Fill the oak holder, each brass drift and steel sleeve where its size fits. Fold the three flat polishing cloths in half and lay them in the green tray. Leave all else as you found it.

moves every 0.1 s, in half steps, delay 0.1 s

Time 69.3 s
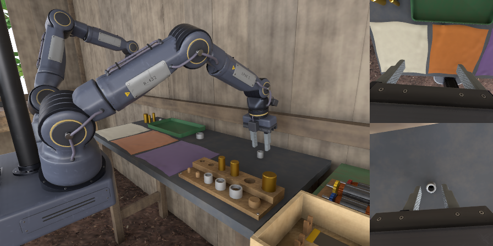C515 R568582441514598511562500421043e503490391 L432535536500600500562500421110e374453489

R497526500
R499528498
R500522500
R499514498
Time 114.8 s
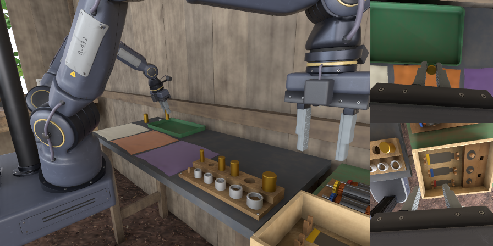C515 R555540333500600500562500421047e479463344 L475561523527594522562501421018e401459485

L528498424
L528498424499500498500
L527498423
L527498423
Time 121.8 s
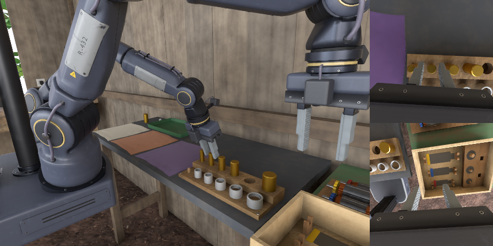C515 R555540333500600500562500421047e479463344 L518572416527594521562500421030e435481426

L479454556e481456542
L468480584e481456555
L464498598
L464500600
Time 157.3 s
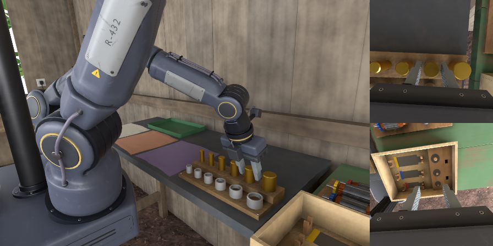C515 R576540305500600500562500421047e500463316 L542579387527594521562500421040e461487398

hold
L497484503
L497468503
L497452500
L496442501
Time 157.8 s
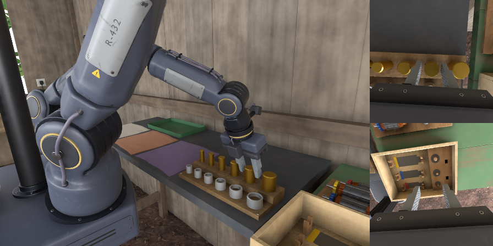C515 R576540305500600500562500421047e500463316 L542575387527594521562500421040e459485399

L489434509
L481432521
L471442534
L465452542
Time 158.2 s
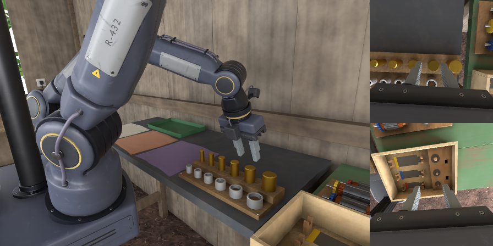C515 R576540305500600500562500421047e500463316 L540562390527594521562500421040e454476402

L467462541
L471470534
L481480524
L486486517
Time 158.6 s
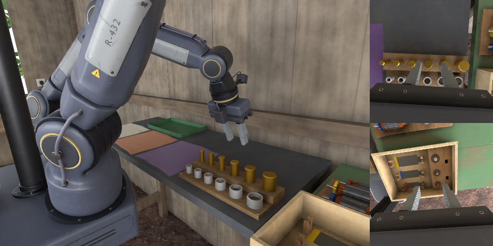C515 R576540305500600500562500421047e501463316 L534555397527594521562500421040e449468407

L491492508
hold
hold
hold
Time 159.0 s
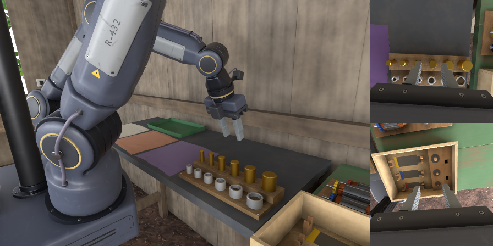C515 R576540305500600500562500421047e501463316 L533554399527594521562500421040e448467408

B500506500
B500516500
B500529500
B500540500
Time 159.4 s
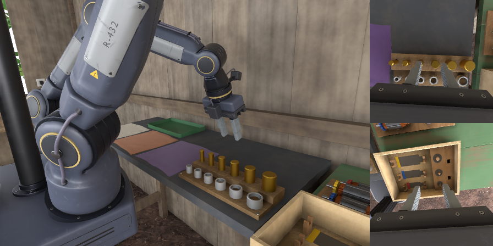C515 R573540310500600500562500421047e497462321 L530554403527594521562500421040e444467412

B500551500
B500557500
B500563500
B500568500
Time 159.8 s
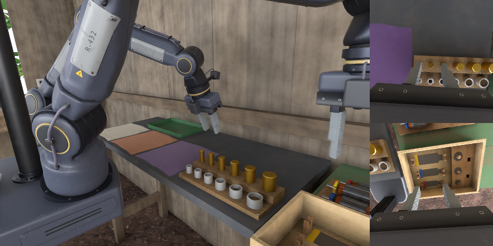C515 R558540328500600500562500421047e482463339 L515554422527594521562500421040e430467431

B500568500
B500567500
B500564500
B500559500
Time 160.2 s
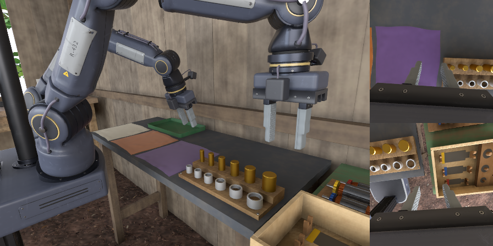C515 R541540350500600500562500421047e465463361 L498554444527594521562500421040e413468452

B500552500
B500544500
B500532500
B500519500
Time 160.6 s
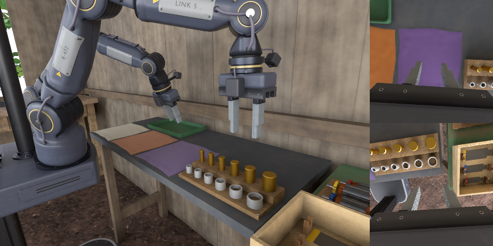C515 R529540365500600500562500421047e454463376 L486554458527594521562500421040e402468467

hold
hold
hold
hold
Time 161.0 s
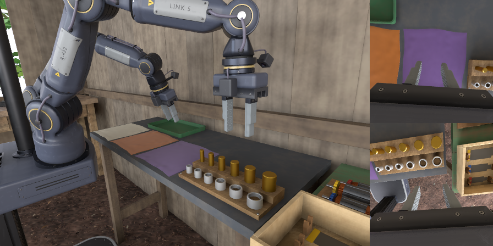C515 R529540365500600500562500421047e453463377 L486554459527594521562500421040e401468468

hold
R489500515500494500500 L489498509500506500500
R482504528500490500500 L484500516500510503500
R472504547500484500500 L475502526501516504500
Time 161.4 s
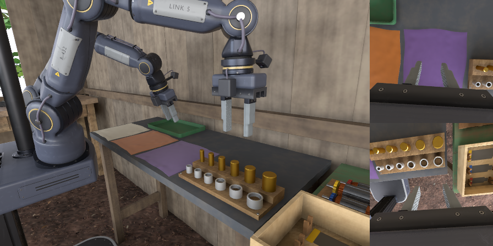C515 R527541368500600500564500424047e452462377 L484554461527594520559500419040e400466470

R465506561500478500500 L470502533501522504500
R458508569500474500500 L465502539499526506500
R457510573500472500500 L464502541501528507500
R457510573500472500500 L464504541501528507500
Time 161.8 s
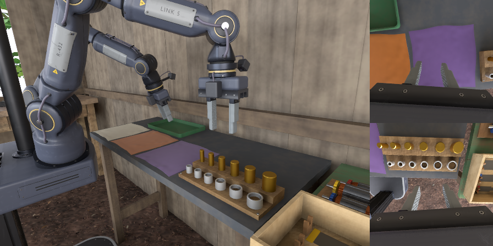C515 R519543382500600500577500436047e446457380 L478555468526595516544503410040e396462478

R455510574500472500500 L464504541501528507500
R456510576502472499500 L462502542501526507500
R457510573500472500500 L462502542502526506503
R457510573500472500500 L462502542501528507500
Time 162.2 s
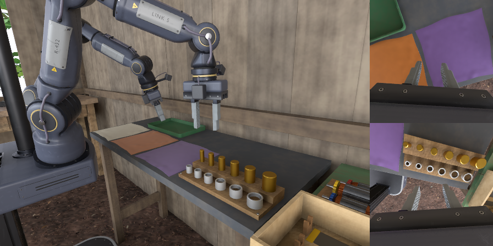C515 R511545397500600499588500453047e441454381 L471556477524596512525506403040e391459487

R457510573500472500503 L462504542501528507500
R458508574500472500500 L463502544501528507500
R456510576500472500500 L462502542501528507500
R455510574501472502500 L462502542501526507500
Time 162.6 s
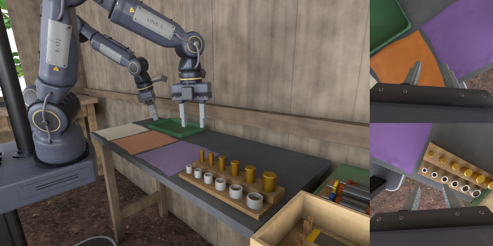C515 R502548412500600499596499472048e439453383 L463557485521597507505507400043e387457497

R453510575501472502500 L462504542501528507503
R457510573502472499500 L462504542502528506500
R456512576502472499500 L462504545501528507500
R456510576500472500500 L462502542501528507500
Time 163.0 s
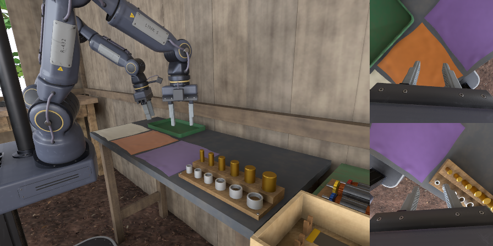C515 R493550427500600500600500492050e440452385 L456558494518598504484507401046e382456505

R456510576500472500500 L461502543501528507503
R455510574500472500503 L462502542501526507500
R457510573500472500500 L462504542501526507500
R457510573500472500500 L462504542501528507500
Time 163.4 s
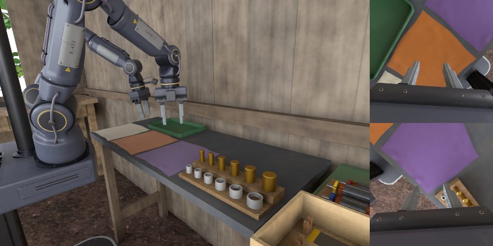C515 R484553443500600499599500512050e444454389 L448558503513599502465506407049e376456512

R457512573500472500504 L462504542501528507503
R455512574501472502500 L462502542502528506500
R456510576501472502500e532516536 L462504542502528506500
R458510574502472499500e532518538 L462506542501526507500
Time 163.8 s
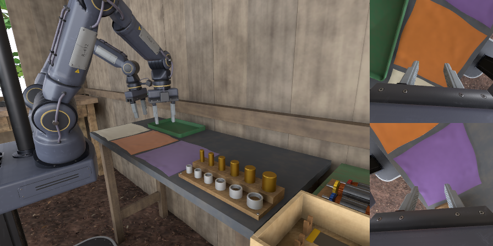C515 R475555458500600500595500532054e449456397 L441559512509600500446505416052e371457518

R458510571502472499500 L463510544501526507503
R457510573500472500500 L465516539501528507500
R457512573500472500500 L468524537501528507500
R457520573500472500500 L470534533501528507500
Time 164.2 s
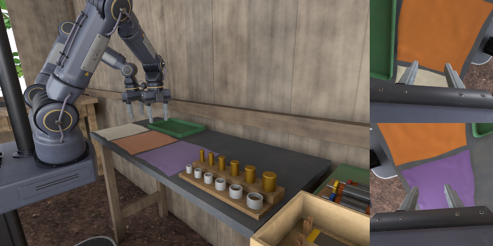C515 R467558473500600499586500550054e455460407 L434563520504600499431502428055e368458523

R461528569500474500500 L473542527502526506500
R465542561501482502500 L481546518501518504500
R471556550503490500500 L487548513501508502500
R480568532 L494552508
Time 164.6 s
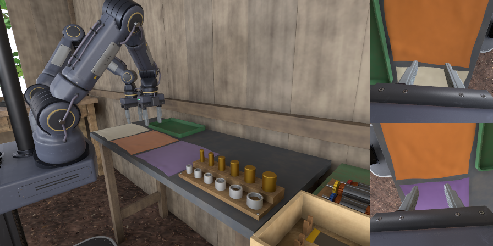C515 R459567487500600500578500562054e459466421 L430572525500600500422500438055e371462527

R487574519 L495550504
R492568509 L497544500500500500500
R497556503 L497536500
R499538498 L499524498
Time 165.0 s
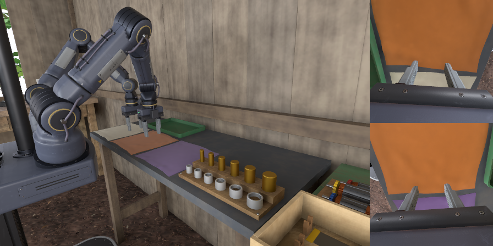C515 R458581490500600500578500562054e462472429 L429582526500600500421500438055e376466529

R499524498 L499514498
R499510498 L499506498
L499502498
hold
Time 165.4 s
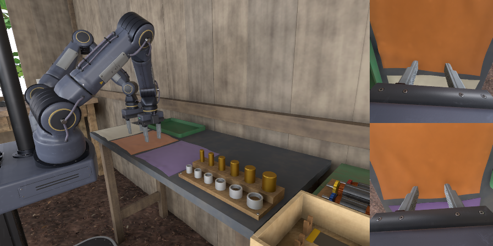C515 R458584489500600500578500562054e463473431 L429584525500600500421500438055e377467529

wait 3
L500498497
hold
L500500497
hold
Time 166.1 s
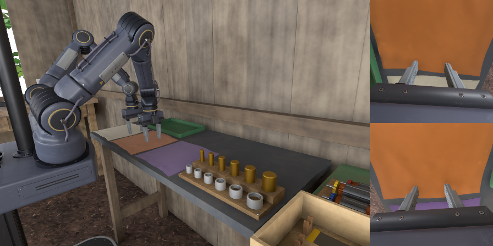C515 R458584489500600500578500562054e463473431 L430584525500600500421500438055e377467529

hold
R497506497 L499504498
R499512496 L497510497
R499518496 L497514497
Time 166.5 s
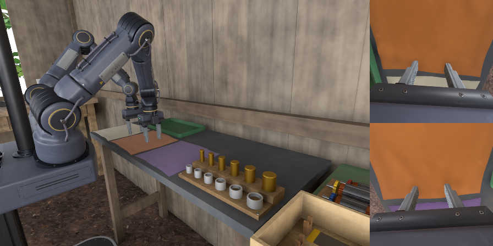C515 R458585489500600500578500562054e463474431 L430586525500600500421500438055e378468529

R499518496 L497514497
R497516497 L497514497
R500514497 L497514497
R499510498 L499510498
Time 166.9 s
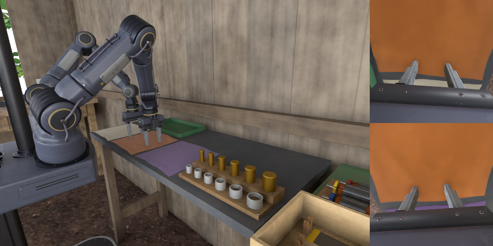C515 R458589489500600500578500562054e464475433 L429589525500600500421500438055e380469529

R499508498 L499506498
R499504498 L497504500
R499504498 L497504500
R499504498
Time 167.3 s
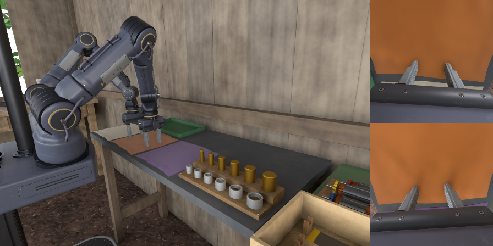C515 R458590489500600500578500562054e464476433 L429590525500600500421500438055e381470530

L500502500
hold
hold
R499504498500500500495 L499502498500500500493
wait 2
L500502500500500500504
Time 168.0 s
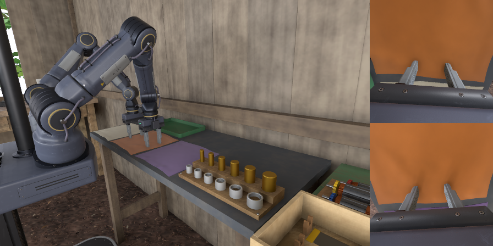C515 R458590489500600500578500562050e464476433 L429590525500600500421500438055e381470530

hold
hold
R499504498500500500494 L499502498500500500496
hold
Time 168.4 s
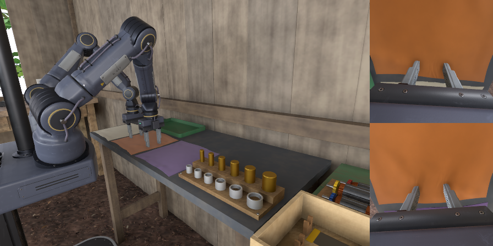C515 R458590489500600500578500562046e464476433 L429590525500600500421500438049e381470530

hold
hold
hold
R499504498500500500493 L497502500500500500493
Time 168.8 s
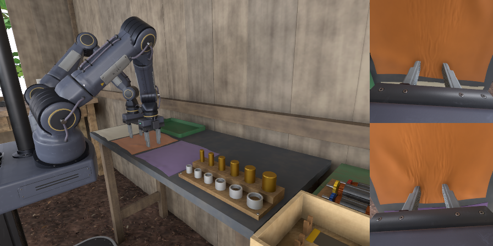C515 R458590489500600500578500562045e464476433 L429590525500600500421500438045e381470530

hold
hold
hold
R499504498500500500495 L499502498500500500496
hold
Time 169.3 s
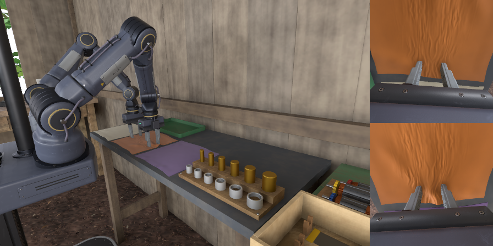C515 R458590489500600500578500562035e464476433 L429590525500600500421500438035e381470530

hold
hold
R499504498500500500493 L499502498500500500493
hold
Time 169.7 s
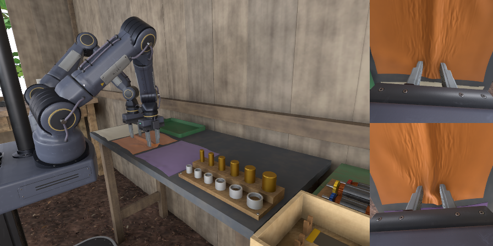C515 R458590489500600500578500562029e464476434 L429590525500600500422500438029e381470530

hold
hold
R499504498500500500495 L496502498500500500495
hold
hold
